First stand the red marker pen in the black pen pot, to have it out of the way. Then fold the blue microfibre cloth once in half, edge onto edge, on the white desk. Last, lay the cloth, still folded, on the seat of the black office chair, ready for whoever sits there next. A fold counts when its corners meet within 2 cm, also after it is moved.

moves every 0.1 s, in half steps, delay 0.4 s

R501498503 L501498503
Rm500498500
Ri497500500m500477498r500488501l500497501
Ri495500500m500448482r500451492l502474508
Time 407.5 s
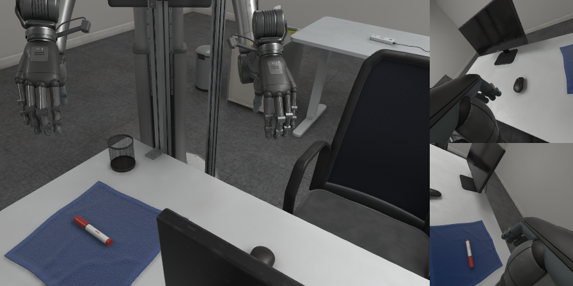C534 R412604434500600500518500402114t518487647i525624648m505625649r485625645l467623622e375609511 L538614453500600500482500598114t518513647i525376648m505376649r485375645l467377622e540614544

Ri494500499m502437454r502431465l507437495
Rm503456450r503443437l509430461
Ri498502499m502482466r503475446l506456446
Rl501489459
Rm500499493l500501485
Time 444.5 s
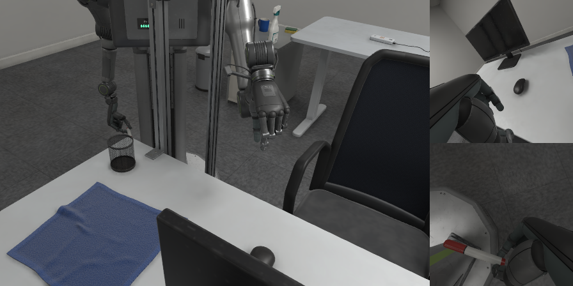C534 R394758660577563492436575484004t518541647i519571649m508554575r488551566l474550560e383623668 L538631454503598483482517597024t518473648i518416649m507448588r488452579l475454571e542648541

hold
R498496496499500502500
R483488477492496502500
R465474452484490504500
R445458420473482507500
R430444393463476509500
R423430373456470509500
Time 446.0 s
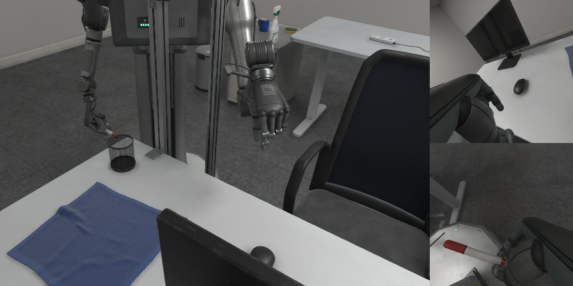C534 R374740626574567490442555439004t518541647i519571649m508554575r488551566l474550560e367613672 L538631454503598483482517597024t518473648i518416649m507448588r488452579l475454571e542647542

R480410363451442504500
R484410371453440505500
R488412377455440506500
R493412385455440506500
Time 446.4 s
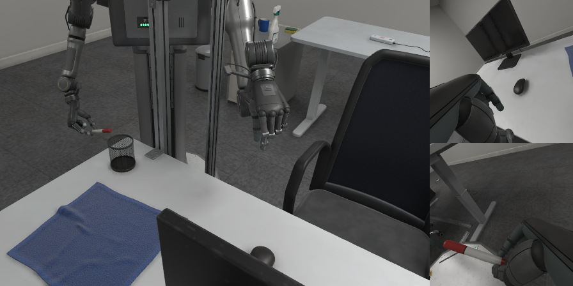C534 R367727603574567493460536415004t518541647i519571649m508554575r488551566l474550560e350611667 L538631454503598483482517597024t518473648i518416649m507448588r488452579l475454571e542647541

R496412391458440506500
R501410399458438506500
R502410404459438507500
R505410411459438507500
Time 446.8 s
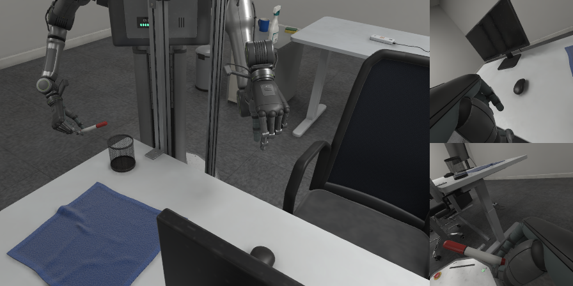C534 R363711579572569502496507400004t518541647i519571649m508554575r488551566l474550560e332610657 L538631453503598483482517597024t518473648i518416649m507448588r488452579l475454571e542647541

R508410414459438507500t501508498i502490497
R511410421459438507500
R514410425459438507500
R516410428459438507500
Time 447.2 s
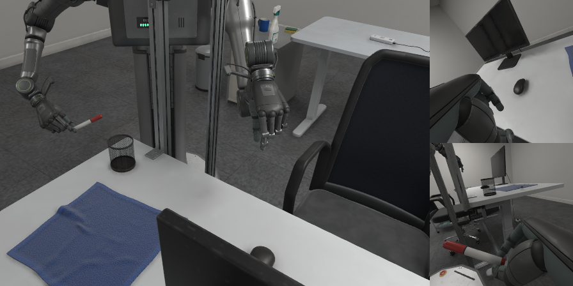C534 R362696562568573510531484406004t518541647i519571649m508554575r488551566l474550560e315608642 L538631453503598483482517597024t518473648i518416649m507448588r488452579l475454571e542647541

R518410432459438507500
R521410436459438507500
R522410439459438504500
R524410442459440504500
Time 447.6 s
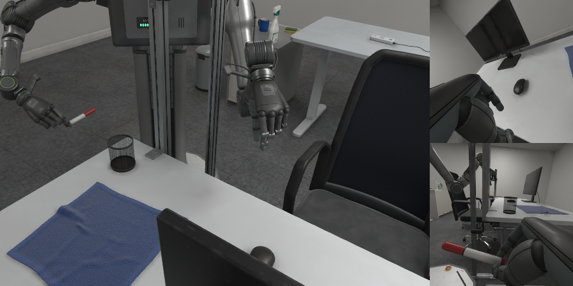C534 R363682548559579515562467429004t518540648i519570649m508554575r488551566l474550560e301604624 L538631453503598483482517597024t518473648i518416649m507448588r488452579l475454571e542647542

R526410443459440504500
R528410447456440505500
R531410446454440504500
R534412448453442501500
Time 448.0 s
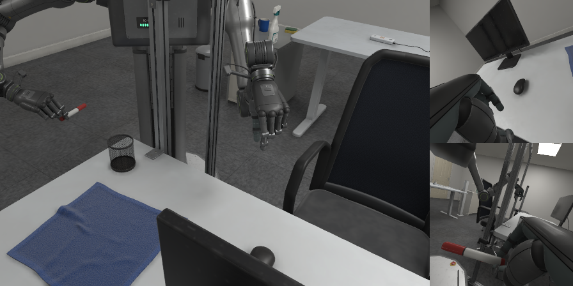C534 R366668537550585516583457465004t518540648i519570649m508554575r488551566l474550560e292599605 L538631453503598483482517597024t518473648i518416649m507448588r488452579l475454571e542647542

R540416447453444498500
R545418445450446494500
R551420444447448492500
R558424443447450488500
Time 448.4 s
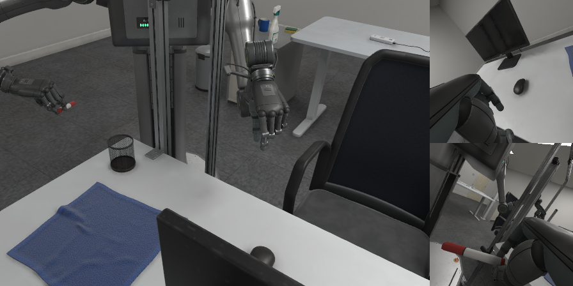C534 R370654527543589510589456506004t518540648i519570649m508554575r488551566l474550560e287593586 L538631453503598483482517597024t518473648i518416649m507448588r488452579l475454571e542647542

R565428443446452485500
R573434441448452479500
R580440438447454476500
R591446435448454470500
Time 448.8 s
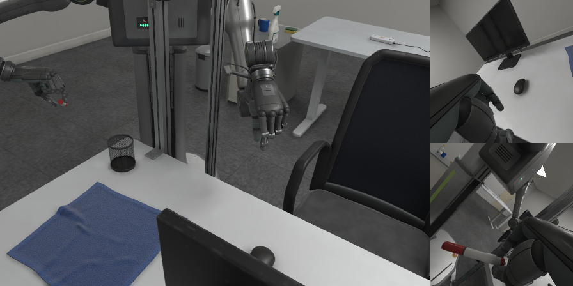C534 R377640517544590498580462545004t518540648i519570649m508554575r488551566l474550560e287594570 L538631453503598483482517597024t518473648i518416649m507448588r488452579l475454571e542647542

R601452433450456467500
R610462434457458463500
R617470434461460464500
R623476435468460463500
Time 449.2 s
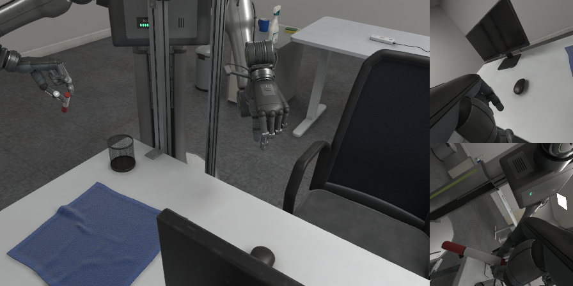C534 R389629506555582485560473575004t518540648i519570649m508554575r488551566l474550560e295605554 L538631453503598483482517597024t518473648i518416649m507448588r488452579l475454571e542647542

R628482435472462465500
R618488444479466469500
R599492456483472477500
R569494473488482484500
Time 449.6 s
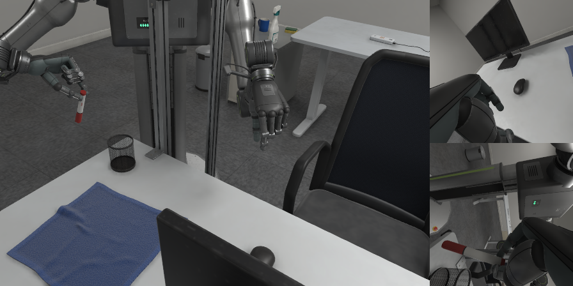C534 R406622495574565482535486593004t518540648i519570649m508554575r488551566l474550560e315625535 L538631453503598483482517597024t518473648i518416649m507448588r488452579l475454571e542647542

R538496487493490492500
hold
hold
hold
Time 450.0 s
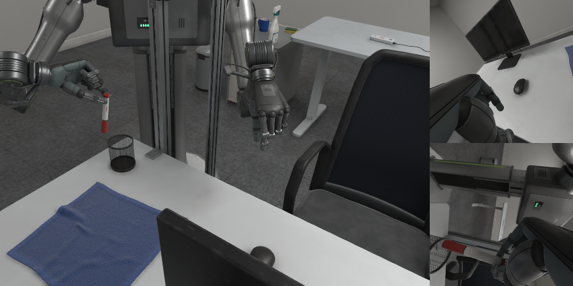C534 R426619485588548491513494599004t518540648i519570649m508554575r488551567l474550560e343639520 L538631453503598483482517597024t518473648i518416649m507448588r488452579l475454571e542647542

hold
hold
hold
R501496503
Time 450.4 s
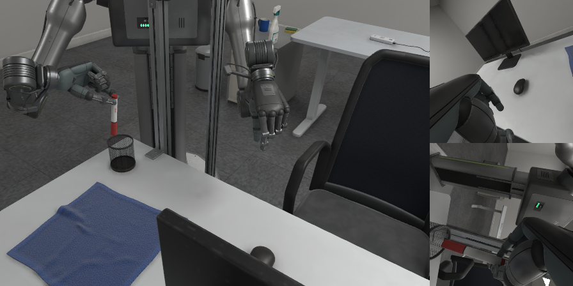C534 R431618483590544494509497600004t518540648i519570649m508554575r488551567l474550560e350640517 L538631454503598483482517597024t518473648i518416649m507448588r488452579l475454571e542647542

hold
Rt502509498i501492497
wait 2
R518508508
R532522512
R539544513
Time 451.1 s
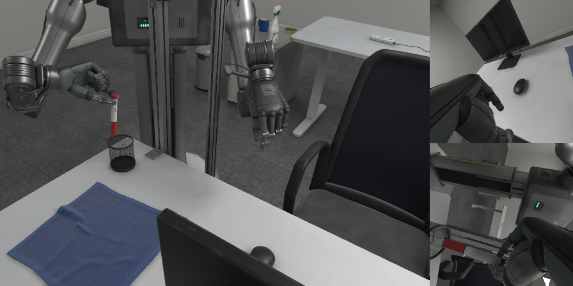C534 R431618483590544493509497600004t519540648i519570649m508554575r488551567l474550560e350640517 L538631453503598483482517597024t518473648i518416649m507448588r488452579l475454571e542647542

R529562510
R513580505
R499590502
R491590499
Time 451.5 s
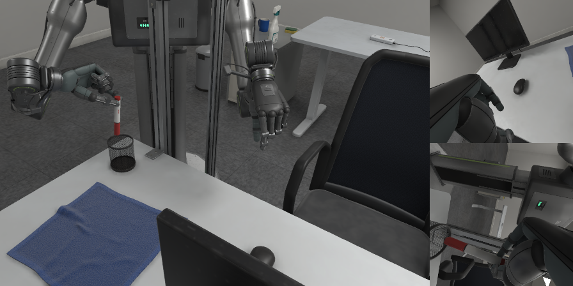C534 R433620484590544493509497600004t519541648i519570649m508554575r488551567l474550560e353642517 L538631453503598483482517597024t518473648i518416649m507448588r488452579l475454571e542647542

R489586498
R491574499
R493558500
R496536500
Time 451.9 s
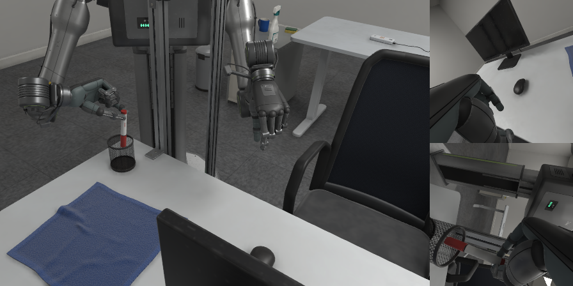C534 R436632485590544494509497600004t519541648i519570649m508554575r488551567l474550560e359648524 L538631453503598483482517597024t518473648i518416649m507448588r488452579l475454571e542647542

hold
R499506502
hold
R501498503
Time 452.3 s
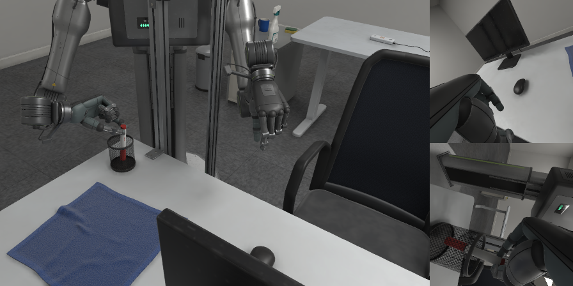C534 R435645484590543494509496600004t520541648i519570649m508554575r488551567l474550560e361652530 L538631453503598483482517597024t518473648i518416649m507448588r488452579l475454571e542647542

hold
hold
Rt500507498i501494498
Rt500502499i500498499
Rt500499500i500501500
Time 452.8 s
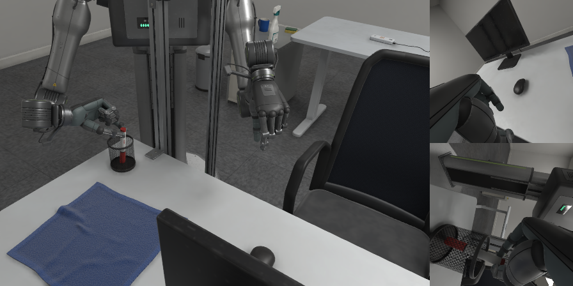C534 R435647484590544493509497600004t520541648i519570649m508554575r488551567l474550560e361653531 L538631453503598483482517597024t518473648i518416649m507448588r488452579l475454571e542647542

hold
Rt500499500
Rt500499500i500501500
Rt500497500i499503500
Rt500493500i499507500m500498503r500498503l501498502
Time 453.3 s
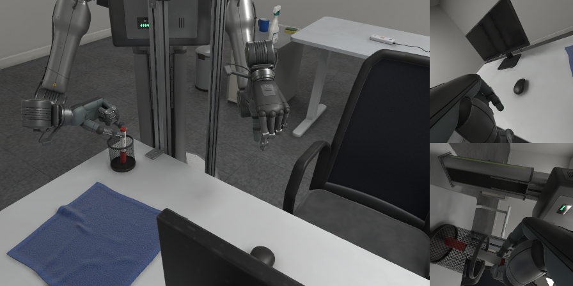C534 R435647484590544493509497600006t519539648i519572649m508554575r488551567l474550560e361653531 L538631453503598483482517597024t518473648i518416649m507448588r488452579l475454571e542647542

Rt499490500i499510500m500499504r500499505l500499504
Rt499491500i500509500m500499509r500497506l501497504
Ri500505500m499500506r500499507l501499506
Rm499500507
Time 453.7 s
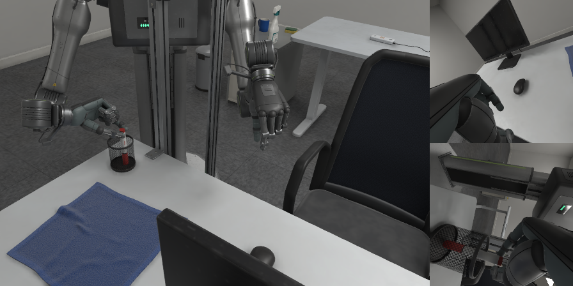C534 R435647484590544493509497600009t519537648i519574649m508554575r488551567l474550560e361653531 L538631453503598483482517597024t518473648i518416649m507448588r488452579l475454571e542647542

R498494503i500501500m500499504r500501504l500500504
R486474504t500496500i500504500m500499504r500500503
R474448501500502500500t500493500i500507500m500500502l500500502
R464426491504508505500t500491500i500509500
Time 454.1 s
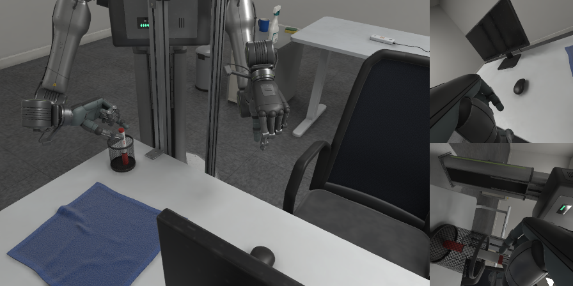C534 R435647484590544493509497600023t518527648i518584649m507552583r488548575l475547567e361653531 L538631453503598483482517597024t518473648i518416649m507448588r488452579l475454571e542647542

R460418477511516509500l501500501
R476446454521528516500
R497482434527540520500
R516514417532548525500
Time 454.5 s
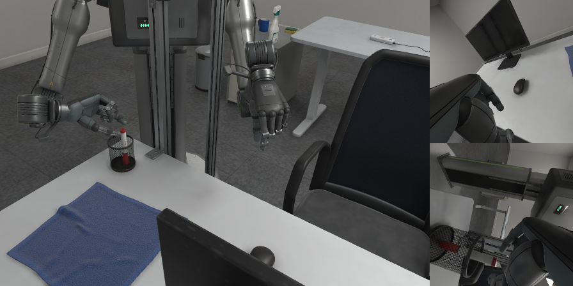C534 R432642484589544493510497599031t518522648i518590649m507552588r488548578l474547570e358651530 L538631453503598483482517597024t518473648i518416649m507448588r488452579l475454571e542647542

R525528413533550526500
R527532409532552528500
R527534409534552529500
R528532408534554529500
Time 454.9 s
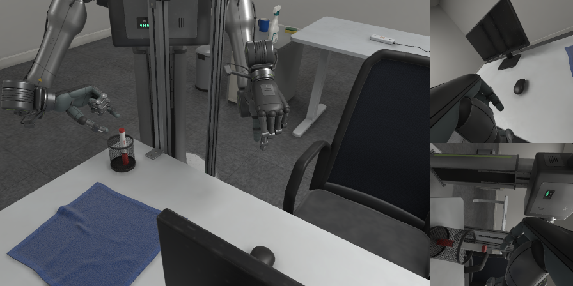C534 R428635475583554485526487596038t518517648i518594649m507552588r488548579l475547571e350645524 L538631453503598483482517597024t518473648i518416649m507448588r488452579l475454571e542647542

R529532406534554529500
R529534406532554528500
R530534404532552528500
R529534406533552531500
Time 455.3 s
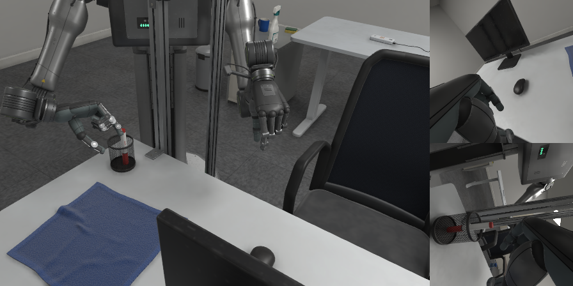C534 R431641462569568476551477583038t518517648i518594649m507552588r488548579l475547571e356644518 L538631453503598483482517597024t518473648i518416649m507448588r488452579l475454571e542647542

R530534404533552531500
R530534404533552531500
R530536404533552531500
R531536402531554530500
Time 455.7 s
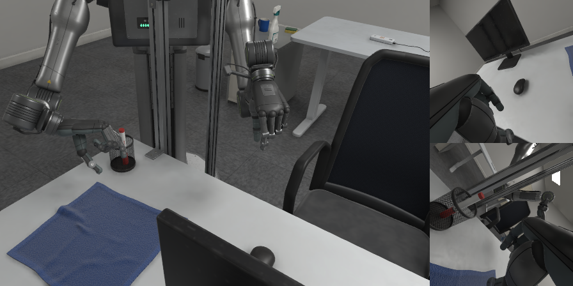C534 R435648444547584474579473555038t518517648i518595649m507552588r488548579l475547571e364642512 L538631453503598483482517597024t518473648i518416649m507448588r488452579l475454571e542647542

R529536401531554530500
R528538403531552530500
R525544408530548529500
R520562433522536522500
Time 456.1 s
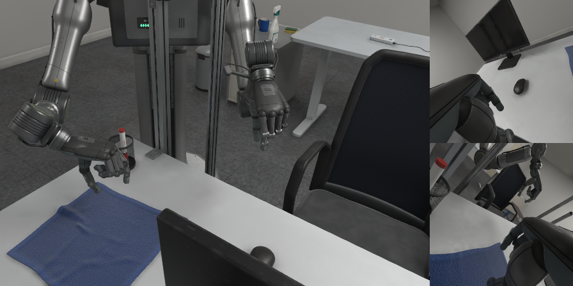C534 R439655428525595482595480525038t518517648i518595649m507552588r488548579l475547571e376637502 L538631453503598483482517597024t518473648i518416649m507448588r488452579l475454571e542647542

R512580459513524514500
R506582482
R502570497
R501544503
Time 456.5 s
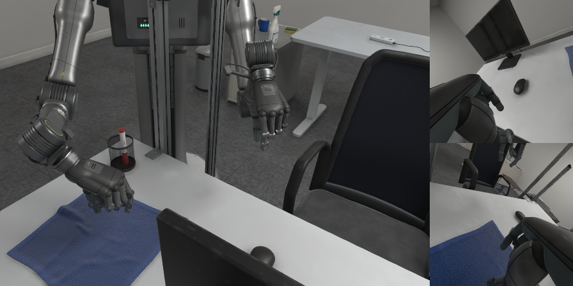C534 R442661414508600495600492498038t518517648i518595649m507552588r488548579l475547571e388626491 L538631453503598483482517597024t518473648i518416649m507448588r488452579l475454571e542647542

hold
hold
R501502503
hold
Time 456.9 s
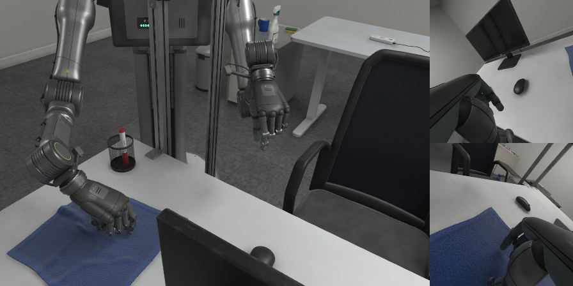C534 R443674409502600501599498487038t518517648i518595649m507552588r488548579l475547571e394622488 L538631453503598483482517597024t518473648i518416649m507448588r488452579l475454571e542647542

Ri499500500
hold
hold
Ri500500501
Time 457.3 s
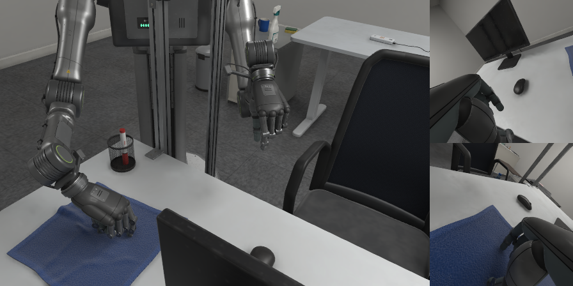C534 R444676409501600500599499487039t518517648i518594649m507552588r488548579l475547571e394623489 L538631454503598483482517597024t518473648i518416649m507448588r488452579l475454571e542647542

hold
hold
Rt499500500
R506502506 L499500502498504499500
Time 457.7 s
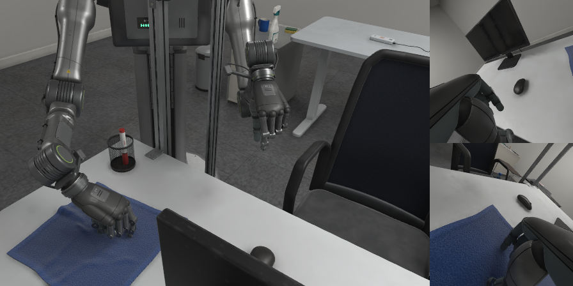C534 R444676409501600500599499487039t518517648i518594649m507552588r488548579l475547571e394623489 L538631454503598483482517597024t518473648i518416649m507448588r488452579l475454571e542647542

R524502511 L500502504498514496500
R544502516 L500506504498526496500
R566502522i500501499 L500510507497536494500
R580502525t501502500i500502499 L501512505495540493500
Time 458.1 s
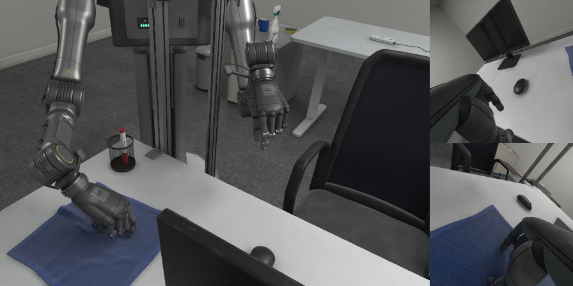C534 R444676409501600500599499487039t518517648i518594650m507552588r488548579l475547571e394623489 L538631453503598483482517597024t518473648i518416649m507448588r488452579l475454571e542647542

R588500528 L500514507495544493500
R590500529t502503500 L500514507494544494500
R590500529 L499512506494546494500
R590500529t502503500 L499512506494546494500
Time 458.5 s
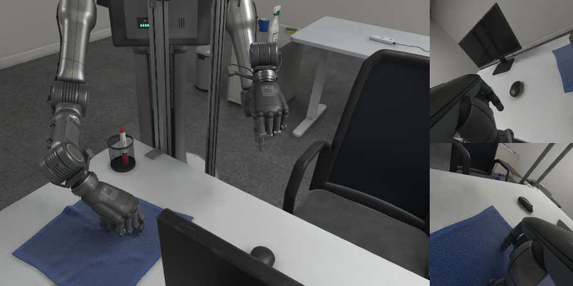C534 R449676410501600500599499487040t516515648i518593649m507552588r488548579l475547571e397624490 L538632454503598481494519598024t518473648i518416649m507448588r488452579l475454571e546647544

R590500529 L499512506495546493500
R590500529 L500512507495546493500
R588502528t501503500 L500512507494546494500
R588500528 L499512506494546494500
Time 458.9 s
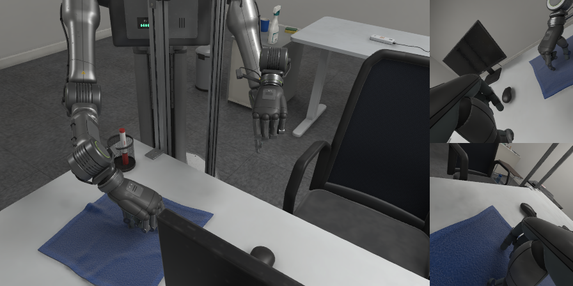C534 R463676414501600500599499487040t517516648i518595649m507552588r488548579l475547571e406625492 L538635454503597478519521596024t518473648i518416649m507448588r488452579l475454571e554647548

R588500528i501500501 L499512506494546494500
R588500528 L499512506495544493500
R583500527 L499512506495544493500
R580500525 L499512506497544494500
